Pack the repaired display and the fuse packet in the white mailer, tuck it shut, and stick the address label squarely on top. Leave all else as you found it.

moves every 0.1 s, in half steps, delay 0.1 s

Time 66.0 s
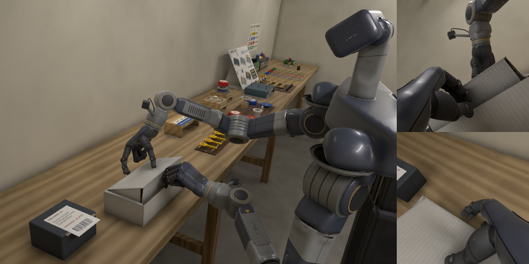C523 R463636493521577440408537516082t518499625i524596625m506596625r490541566l479540559e546615541 L486636478422550537546586479000t515460624i523451624m505453623r490459560l478459555e555655379

R513518494516498535500t491501499 L517482478t500496498i501496501
R511514495516498535500e540536515 L517478466498496501500
R510508497513500532500e535528513 L506478448492494500500t499502500i501495501m500495501r500500502l501501501
R508506498512500526500t495500500 L490480430485490500500t499511501i501490501m500487502r500501504l500500502
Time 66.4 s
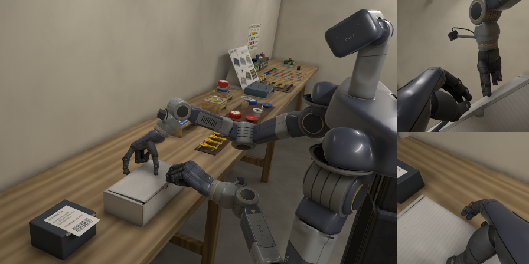C523 R464639492502586449402513518082t513498624i524596625m506596625r490541566l479540559e553622545 L489632472421551535546586479000t516458623i524447625m506451624r490459560l478459555e554653375

R506506498509500518500 L471488417481486499500t499517501i500486501m500483501r500501505l500500502
R504504499505500511500 L458498412481484499500i499488500m500486500r500501504l500500502
R500500500t496500500 L449504413481484499500i499493500r500500502
R498490501 L448508413484486501500t500503500r500500501l500500501
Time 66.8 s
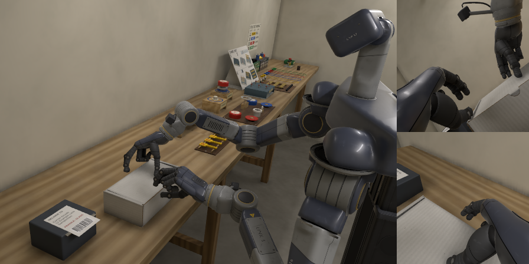C523 R464638492492588454402501519083t514498625i524596625m506596625r490541566l479540559e557626546 L482630454418554519549583472025t515473624i524433626m506434625r490460565l478460557e552646363

R499472502502498506500t496500499 L448512413490488501500l500500501
R501456502503494510500t501502500i500496500m500496500 L448514413492488502500
R504452507504490515500t504503500i500495500m500495500 L447518418497490503500t500499500i500501500m501501500
R508458514506488521500t505504500m500495500 L442522421501492504500l501501501
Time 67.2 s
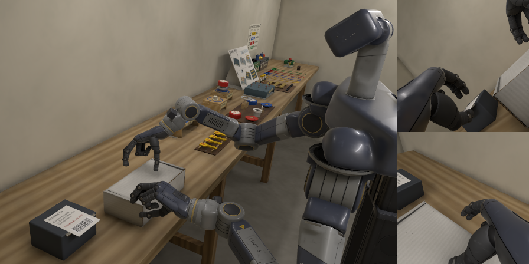C523 R463632493490589455401497516080t511499624i524594625m506594625r490541566l479540559e556624546 L470633434417555508550581470028t515475624i524432626m506432625r490460566l478460558e555639351

R512466521505486526500t503504500i500495500m500495500 L434524432503494503500
R514472527506482527500t502504500i500495500m500495500e535514521 L431522443506496505500
R515476531508482529500t501505500i500495500m500495500e542516521 L443516462507498504500
R518480532509482531500t500505500i500495500m500495500 L458510479505498503500
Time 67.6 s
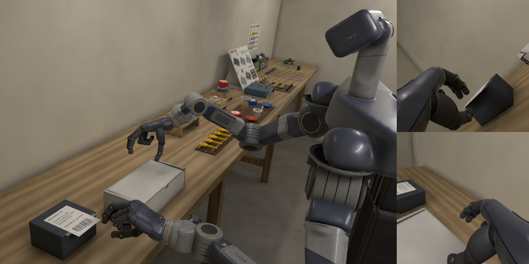C523 R465625498478588458403477504069t515504624i524588625m506588625r490541566l479540559e561625550 L455639420415552506549583475026t515474624i524433626m507433625r490460566l479461559e559636346

R520482532507480531500t500505500i500495500m500495500 L479504492502498501500
R520482534506480529500t500505500i500495500m500495500
R519484536508480529500t500505500i500495500m500495500 L502498499
R519484536508482529500t500505500i500495500m500495500
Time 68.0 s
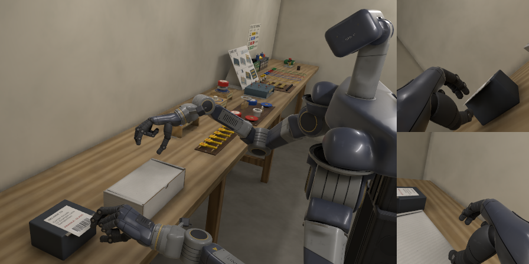C523 R468621505464584459411456488057t515510624i524582625m506582625r490541566l479540559e571630553 L451640418415552506549584477026t515474624i524433626m507433625r490460566l479461559e558637348

R518486534506482529500t500504500i500495500m500495500 L500500500
R515486531505484526500t500504500i500495500m500495500
R511490524506488519500t500504500i500495500m500495500
R508494514504492513500t500504500i500495500m500495500
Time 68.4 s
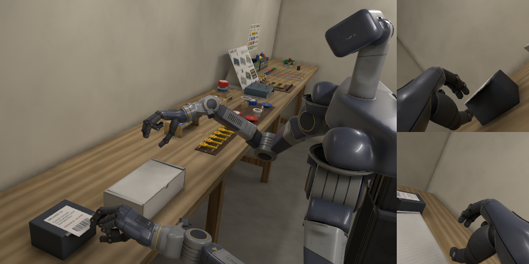C523 R471617513453577458424440475046t515515624i524576625m506576625r490541566l479540559e579635552 L450640418415552506549584477026t515474624i524433626m507433625r490460566l479461559e558637348

Rt500504500i500495500m500495500
R502498501t500504500i500495500m500495500
R502498499t500504500i500495500m500495500
Rt500504500i500495500m500495500
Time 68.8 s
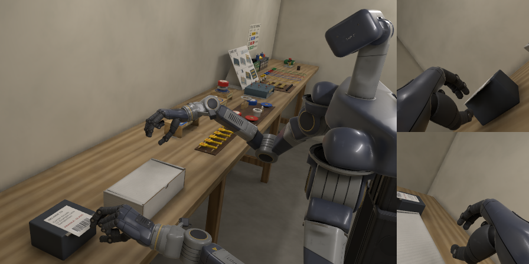C523 R472617514451576457427437473035t515519624i524570625m506569625r490541566l479540559e580636552 L450640418415552506549584477026t515474624i524433626m507433625r490460566l479461559e558637348

Rt500505500i500495500m500495500
Rt500505500i500495500m500495500
Rt500505500i500495500m500495500
Rt500505500i500495500m500495500
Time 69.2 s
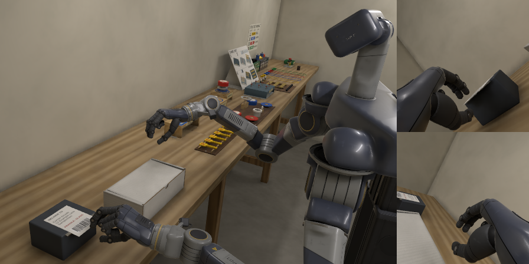C523 R472617514451576457427437473024t515525624i524564626m506563626r490541566l479540559e580636552 L450640418415552506549584477026t515474624i524433626m507433625r490460566l479461559e558637348

Rt500505500i500495500m500495500
Rt500505500i500494500m500495500
Rt500505500i500494500m500494500
Rt500505500i500494500m500494500
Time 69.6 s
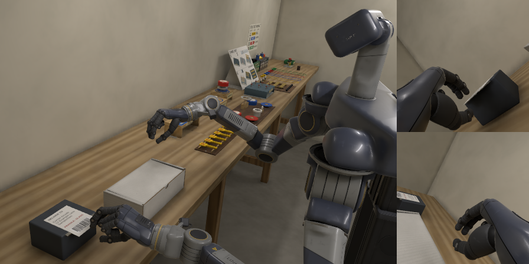C523 R472617514451576457427437473012t515530624i524557626m506557626r490541566l479540559e580636552 L450640418415552506549584477026t515474624i524433626m507433625r490460566l479461559e558637348

Rt500505500i500494500m500494500
Rt500505500
Rt500505500 Lt500499500i500501500
Rt500505500 L497500503
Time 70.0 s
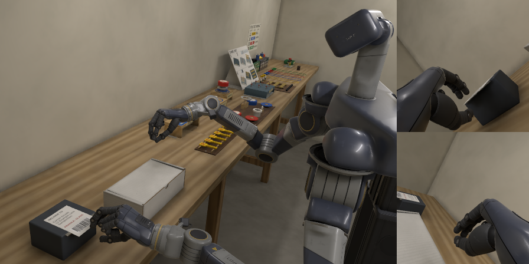C523 R472617514451576457427437473000t515536625i524551626m506551626r490541566l479540559e580636552 L450640418415552506549584477026t515474624i524433626m507433625r490460566l479461559e558637348

Rt500505500 L488500508
Rt500502499i500499499m500499499 L478500511
Rt500507497i499496498m500497498r500500499 L473500514
Rt501514495i498493497m500494496r500500497l500500498 L473500514e468498511
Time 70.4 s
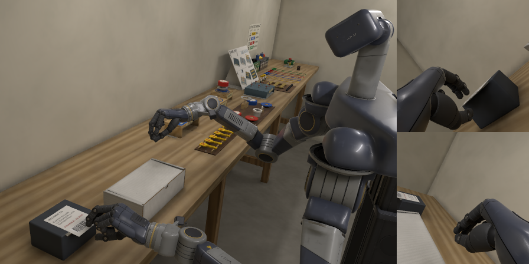C523 R472617514451576457427437473000t515540624i524550625m506550625r490541566l479540559e580636552 L446640420415552506549584477025t515473624i524434626m507433625r490460566l479461559e555638349

Rt501513496 L478500511e471496508
Rt500503500i500499500m500499500r500500497l501500497 L485498506
Rt500502499r500500497 L491498505
Ri499498499r500500497l500500498
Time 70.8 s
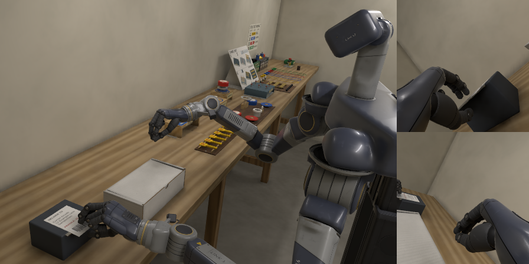C523 R472617514451576457427437473000t515542624i524550626m507550625r490541563l479540556e580636552 L442640422415552506549584477025t515473624i524434626m507433625r490460566l479461559e549637352

Ri499498499
Rt500503499i499498499r500501498l500501499 Lt500499500i500503500m500501500
Rr500501499 Lt500496500i500506500m500505500
Li500506499
Lt500496500i500507499m500505500
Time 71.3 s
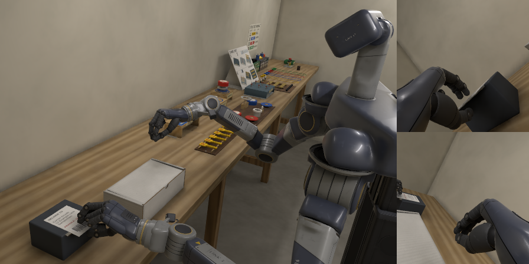C523 R472617514451576457427437473000t515541624i524550625m506550625r490541560l479540555e580636552 L441640423415552506549584477022t515472624i524436626m507434625r490460566l479461559e548637352

Lt500496500i500506500m500505500
Lt500496500m500505500
Lt500496500i500501500m500505500
Lt500496500i500499499m500505500
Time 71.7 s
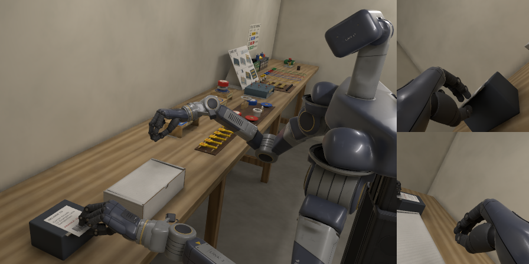C523 R472617514451576457427437473000t515541624i524550625m506550625r490541560l479541554e580636552 L441640423414551506549584477010t515467624i524443626m507441625r490460566l479461559e548637352

Lt500496500m500505500
Lt500496500m500505500
Lt500496500m500501500
Lt500494500i500499501
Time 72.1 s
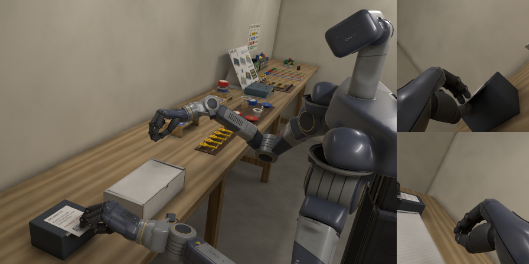C523 R472617514451576457427437473000t515541624i524550625m506550625r490541560l479541554e580636552 L441640423414551506549584477005t515464625i524442625m507445626r490460566l479461559e548637352

Lt500497499i499500500m499503498
Lt501493497i499502499m499506497r500499498l500500499
Lt501491496i499504498m499508497r500500497l500500497
L502496499t501490496i499504499l501500497
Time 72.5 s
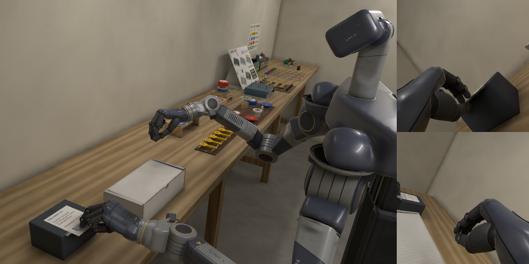C523 R472617514451576457427437473000t515541624i524550625m506550625r490541560l479541554e580636552 L442640423414551506549584477003t515461624i523442625m506445626r490460566l479461559e548637352

L502492499t502490497m499508497r500500497
L503484497r500500497l501499498
L503472497i500503499l501500498
L508460498t501493498r500500497l500500498
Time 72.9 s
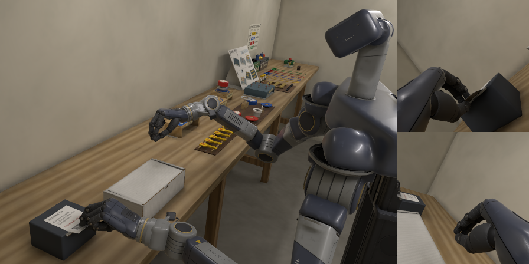C523 R472617514451576457427437473000t515541624i524550625m506550625r490541560l479541554e580636552 L441638423415552506549584477000t515458623i523444625m506446626r490460562l479461556e548636351

L510452497t500497499i500502499m500504498l500500498e485472484
L510444497r500499497l500500498e479466479
L512436499l500499498e477464480
L518438513501500504500e477476492
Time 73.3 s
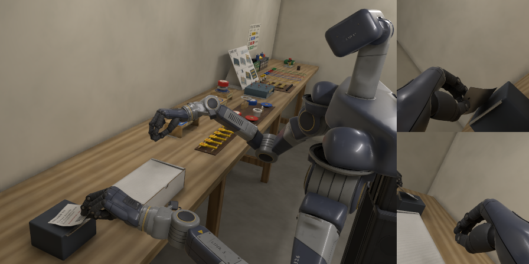C523 R472617514451576457427437473000t515541624i524550625m506550625r490541560l479541554e580636552 L443628422415551506549584477000t515458623i523444624m506448625r490460559l479460553e545631348

L525446534502500508500e476492509
L534464561501500512500t499496498r500499499l500499499e474516533
L545480583502502514500e471534552
L551490596502500514500e469540565
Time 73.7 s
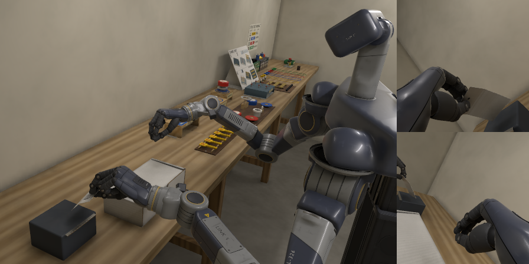C523 R472617514451576457427437472000t515541624i524550625m506550625r490541560l479541554e580636552 L448617429412547507545587478000t515458623i523444624m506448625r490459558l478459552e540629350

L551494598504500513500t499496499m500503499r499499499e466536575
L551494598503502510500e464528577
L551494598502502506500e463524582
L551494596503500503500e466518589
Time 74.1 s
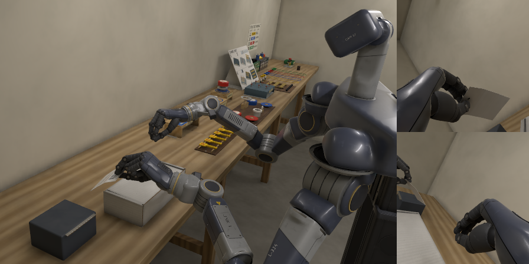C523 R472617514451576457427437473000t515541624i524550625m506550625r490541560l479541554e580636552 L458615451408539509537591479000t515458623i523444624m506448626r490458556l478459551e533637365

L551496596e469512592
L550498594502502499500e473506591
L549504588504502499500e478502588
L539508568503502497500
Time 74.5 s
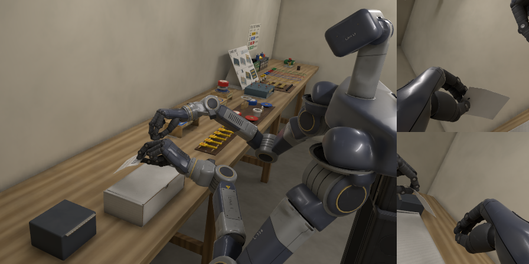C523 R472617514451576457427437473000t515541624i524550625m506550625r490541560l479541554e580636552 L469615472408538509536591481000t515458623i523444624m506448626r490458556l478459551e526640385

L525508543
L512506519
L506502505
hold
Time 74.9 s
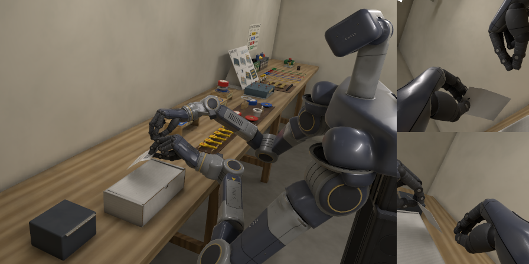C523 R472617514451576457427437473000t515541624i524550625m506550625r490541560l479541554e580636552 L475616483409539510537591482000t515458623i523444624m506448626r490458556l478459551e524640396

L501498498499500498500
hold
hold
R496508487e498500501 L506508498499496502500
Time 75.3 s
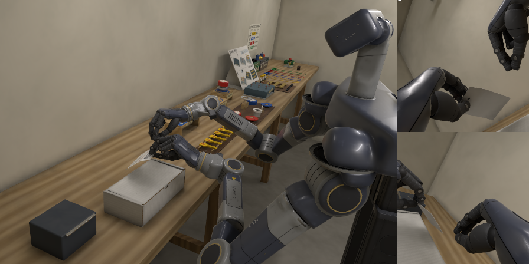C523 R472617514451576457427437473000t515541624i524550625m506550625r490541560l479541554e580636552 L475616483409540510538591482000t515458623i523444624m506448626r490458556l478459551e524640396

R490520472 L510518497497494503500
R480534454501498502500 L510528497497492503500
R474542441 L510536497497492503500
R472544433 L508538498
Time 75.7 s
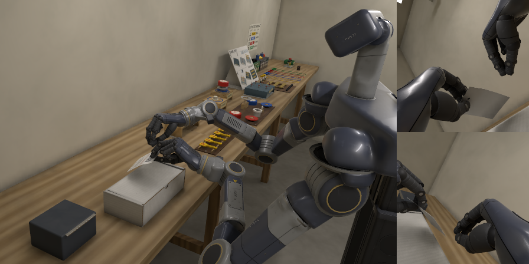C523 R469621509451576457428437472000t515541624i524550625m506550625r490541560l479541554e579638550 L476620482408539506537591481000t515458623i523444624m506448626r490458556l478459551e525641397

R472540433 L505534496t498496498r500499500
R474536441e478506481 L507530494500498500500e505504494
R482534451 L508526493
R490532465 L509522495
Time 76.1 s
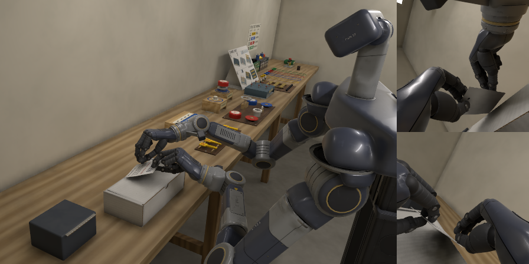C523 R463631495451576457428437472000t515541624i524550625m506550625r490541560l479541554e574640544 L477628482408538503537591481000t515458623i523444624m506448626r490457556l478459551e528643397

R497532476 L511522495t499497499m500502499
R504526486 L509518495t500499500i500501500m500501500
R510520491 L505512496t500501500i500499500m500499500
R512518492t501509497i498494498m499495497r500500501 Lt500502500i500497500m500498500
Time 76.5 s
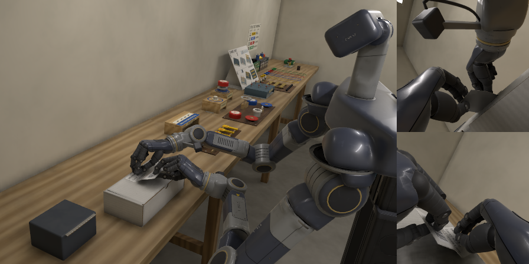C523 R461637490450575457428436472000t515543623i524551625m506550625r490541560l479541554e574643541 L479633481408538503537591481000t514459623i523445624m506447626r490457556l478459551e530645396

R510516491t502515493i497489495m499490494r500500499 Lt500503500i500495500m500497500
R506514492t501511496i497488496m499489495r499501498l500500499 Lt500503500m500497500
Rt501504498i498491497m499491497 Lt500503500i500500501
Rt500501500i498493498m499493498r499500500 Li500502500
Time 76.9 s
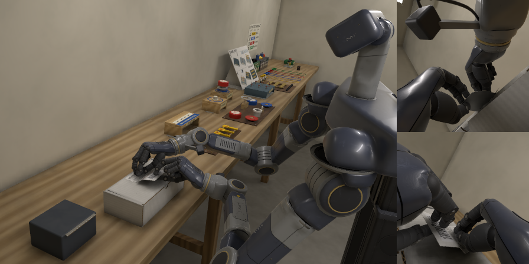C523 R463638489449575457429436472000t515546622i524551626m507552625r490542560l479541554e576644540 L479634481408538503537591481004t515461623i523441624m506444626r490457556l478459551e530645396

Rr500499502l500499501 Lt500502500m500499500
hold
Rl501500502
Rr500500501l501500501
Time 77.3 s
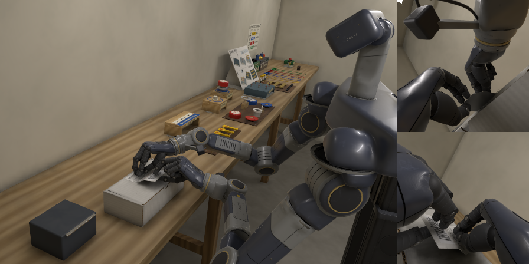C523 R463638489449574457429435472000t515545623i524550626m507551626r490541560l478540555e576644540 L479634481408538503537591481006t514464623i523443624m506443626r490457556l478459551e530645396

hold
L499498498
hold
hold
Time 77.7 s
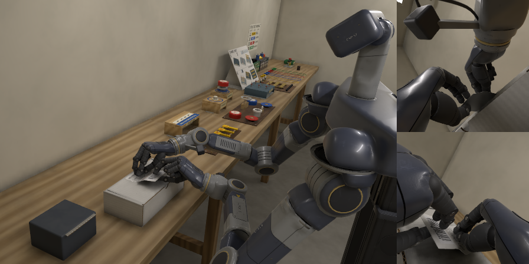C523 R463638489449575457429435472000t515545623i524550626m507551626r490541561l479540556e576644540 L479634481408538503537591481007t515464623i523443624m506443626r490457556l478459551e530645396

Lt500499500
hold
hold
L501500498
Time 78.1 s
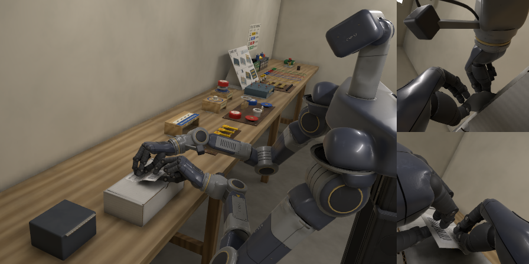C523 R463638489449575457429435472000t515545623i524550626m507551626r490541561l479540556e576644540 L479633481408538503537591481006t515463623i523443624m506443626r490457556l478459551e530645396

L503500497
L505500496
L507498496
L508498493
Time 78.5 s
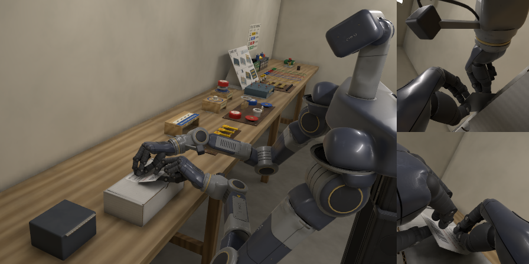C523 R463638489449575457429435472000t515545623i524550626m507551626r490541561l479540556e576644540 L480634481408538503537591481006t515464623i523443624m506443626r490457556l478459551e530645395

L512496492
L517496493t498498499
L519496492t497497498
L520498490t496497498
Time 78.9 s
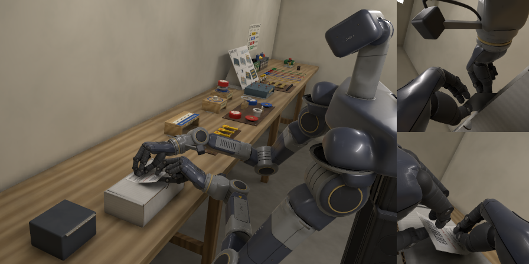C523 R463638488450575456429436472000t516545623i524550626m507551626r490541561l479540556e576644540 L481633480408538503537591481008t517465624i523443624m506443626r490457557l478459551e531646395

R498516501 L520496490t496496498
L522496491t496496498
L522496491t496495498
L522496491t496495498
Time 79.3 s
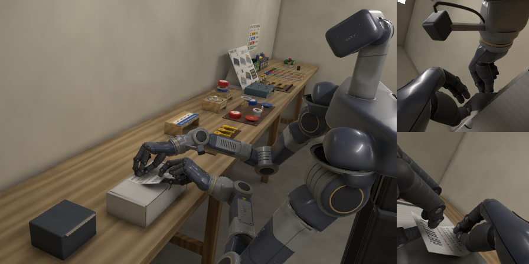C523 R463638488450575456429436472000t516545623i524550626m507551626r490541561l479540556e576644540 L484633478408538503537591481008t516465624i523443624m506443626r490457557l478459551e532647393

L516500491t500501501i500499501m500496500r500502502l500501502
L509500495t502504502i500498501m500496499r500502504l500501503
L506500498t502505502i501498501r500503504
Lt501504501i501498500r500501506l501501505
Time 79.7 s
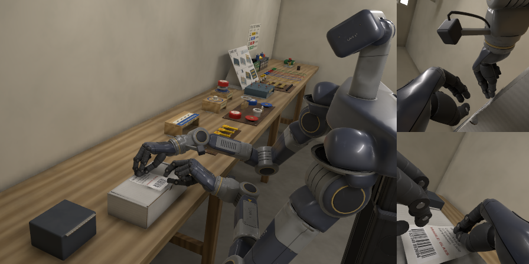C523 R463638488449574457429435472000t516545623i524550626m507551626r490541561l479540556e576644540 L488633477408538503537591481008t513463623i523441625m506440626r490459558l478459553e534648392

hold
Li500499500l501501504
Lr500500502l500500502
Lr500500502
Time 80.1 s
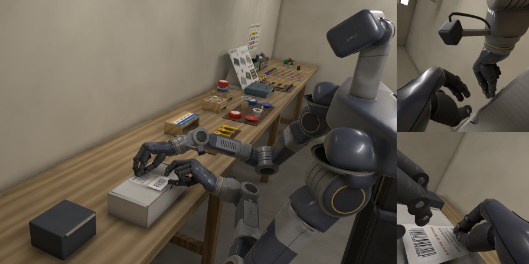C523 R463638488449574456429435472000t516545623i524550626m507551626r490541561l479540556e576644540 L488633476408538503537591481013t514467624i524440625m506439625r490460564l479461558e534648392

Ll500500501
hold
L498500501
hold
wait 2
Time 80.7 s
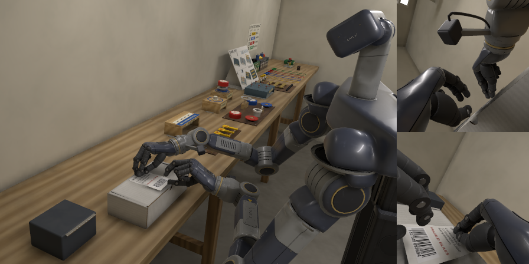C523 R463638488449574456429435472000t516545623i524550626m507551626r490541561l479540556e576644540 L488633477408538503537591481013t514467624i524439625m506439625r490460566l478461559e534648392

hold
R499518502
R499520502
R499522502 L502500499
L504500499
L504502499
L503502497
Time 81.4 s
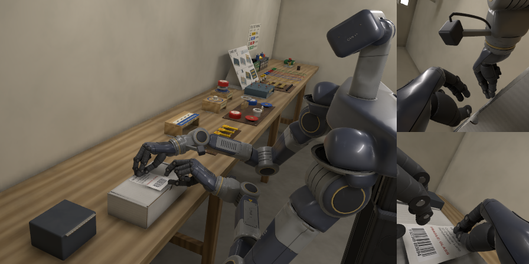C523 R463638488449574456429435472000t516546623i525551626m507552626r490541561l479540556e576644539 L488633476408538503537591481013t514467624i524439625m506439625r490460566l478461559e534648392

L503500497
L505500496
hold
L504500499
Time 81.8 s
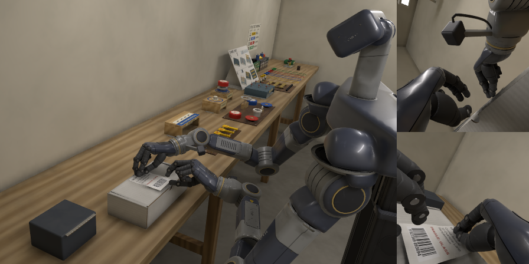C523 R463638488449574456429435472000t516546623i525551626m507552626r490541561l479540556e576644539 L489633476407538503537591481013t514467624i524439625m506439625r490460566l478461559e535648392

hold
hold
hold
L497498490499504498500t501509500i500491500m500492500
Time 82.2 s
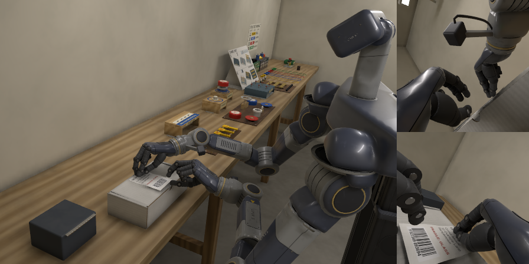C523 R463638488449574456429435472000t516546623i525551626m507552626r490541561l479540556e576644539 L490633476408538503537591481013t514467624i524439625m506439625r490460566l478461559e535648392

R498518501 L496494478501508496500
R502512499 L493486460502514493500i500493500e494482437
R507504496 L489480447504518491500t500503500e489468412
R516492491 L486476437505524488500e489450393
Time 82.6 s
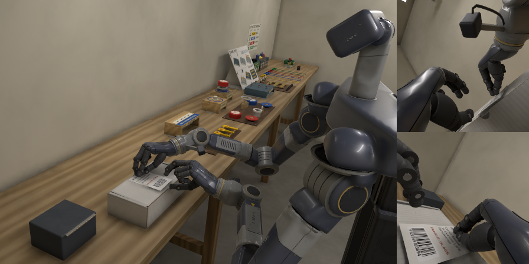C523 R463638488449575457429436472000t516546623i524550626m507552626r490541561l479540556e576644540 L489631470410541511539590479030t515475624i524431625m506431625r490460566l478461559e535646384

R529480485 L485470434504526486500e492434381
R542472479t500502499i499498499m499497498r500500501l500500501 L482466430504528484500
R552474477t501504499 L478462431504530484500
R555484476t501506498i499497499m499497498e530518489 L477462434504530484500
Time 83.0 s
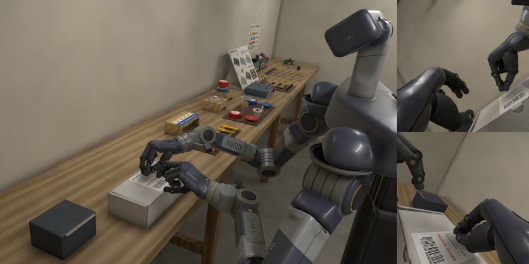C523 R470634485450575457428437472000t515543624i524550625m506550626r490541562l479540556e579646539 L485625456419550530543586473030t515476624i524431625m506431625r490460566l478461559e533632359

R553496476t501509497i498495498m499495497r500500499l500500499 L476466440504528484500
R544508481t501509496i498494497r500500498 L482474453505522488500
R535518486t501510496i498493497m500494496l501501498 L489480468504516493500
R524526489t501502500i499497499m500498499r500501497l501501498 L496488485501508496500
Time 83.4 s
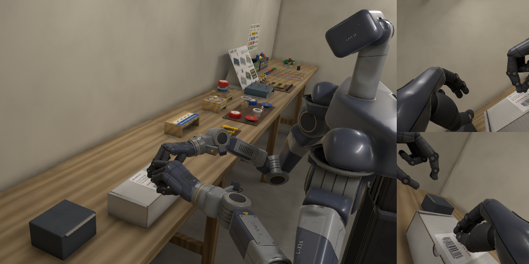C523 R480634480450575457428436472000t515545623i524550625m506550625r490541561l478540555e586651534 L480619445432557546546582468030t515476624i524431625m506431625r490460566l478461559e542611337

R513526494t500499500i499498499m500499499l501501498 L499496496
R502520501i499498499r500501499l500500499
R493512506t500500499i499498499m500499499r500500501
R482506509l500499501
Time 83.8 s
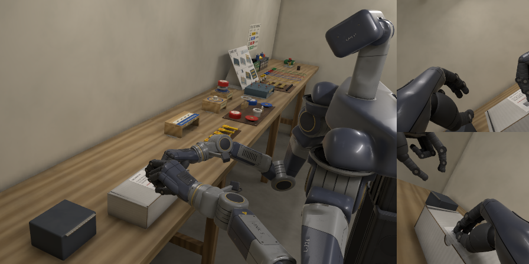C523 R482638479450575457428436472000t516544623i524551626m506551625r490542559l479541553e591654530 L480618444434558548547582467030t515476624i524431625m506431625r490460566l478461559e545607334

R469506515t500502499i499493498m500495498r500499502l500499502
R462506519
R457504523t500503500i498493498m500494499
R455504524r500500501
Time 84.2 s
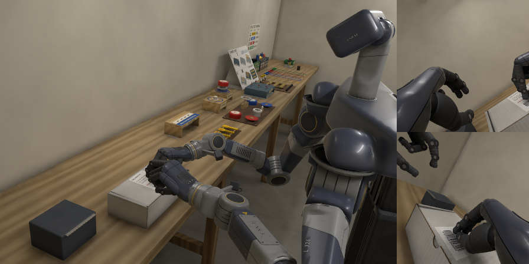C523 R476638482450575457428436472000t516544622i525549625m506550625r490541561l478540555e586651534 L480618444433558547547582467030t515476624i524431625m506431625r490460566l478461559e545608334

R456504521
R458506521m499495498
R460506520e470476519
R469506515
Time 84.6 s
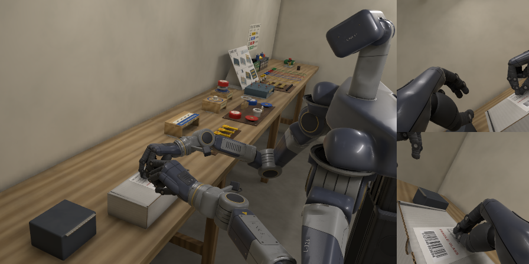C523 R467638486450575457428436472000t516544623i525550626m506549626r490541562l478540555e579646539 L480618444433558547547582467030t515476624i524431625m506431625r490460566l478461559e545608334

R481508512
R491508505
R495508504
hold
